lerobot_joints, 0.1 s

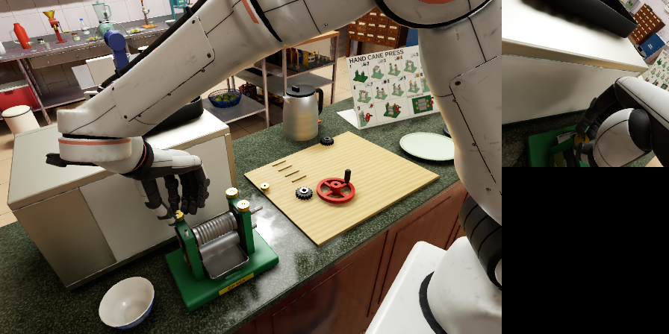R joints -31 24 96 -62 83 86, 605 181 190, -5 0 -100, 46 -89 -2, 15, tips 19 48 176, 30 84 178, 6 86 178, -18 80 173, -40 83 155. Torso joints 507. Base. Camera 124 412 626, 58 -59 -56, -75 -66 -9
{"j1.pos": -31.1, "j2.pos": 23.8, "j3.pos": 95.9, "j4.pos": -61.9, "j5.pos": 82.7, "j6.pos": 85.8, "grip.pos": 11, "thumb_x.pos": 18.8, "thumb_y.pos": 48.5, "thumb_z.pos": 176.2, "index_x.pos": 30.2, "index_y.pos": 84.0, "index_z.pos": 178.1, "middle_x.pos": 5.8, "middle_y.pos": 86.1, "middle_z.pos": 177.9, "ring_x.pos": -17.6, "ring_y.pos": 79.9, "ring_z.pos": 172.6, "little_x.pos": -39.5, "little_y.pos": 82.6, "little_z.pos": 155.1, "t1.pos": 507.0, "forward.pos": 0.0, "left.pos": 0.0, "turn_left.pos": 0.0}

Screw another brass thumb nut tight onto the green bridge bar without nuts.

{"j1.pos": -31.2, "j2.pos": 27.3, "j3.pos": 91.2, "j4.pos": -63.2, "j5.pos": 91.3, "j6.pos": 88.7, "grip.pos": 0, "thumb_x.pos": 25.6, "thumb_y.pos": 85.5, "thumb_z.pos": 161.2, "index_x.pos": 28.5, "index_y.pos": 63.4, "index_z.pos": 170.1, "middle_x.pos": 6.1, "middle_y.pos": 75.3, "middle_z.pos": 173.0, "ring_x.pos": -17.7, "ring_y.pos": 80.3, "ring_z.pos": 172.6, "little_x.pos": -39.5, "little_y.pos": 82.5, "little_z.pos": 155.1, "t1.pos": 507.0, "forward.pos": -0.1, "left.pos": -0.1, "turn_left.pos": 0.0}
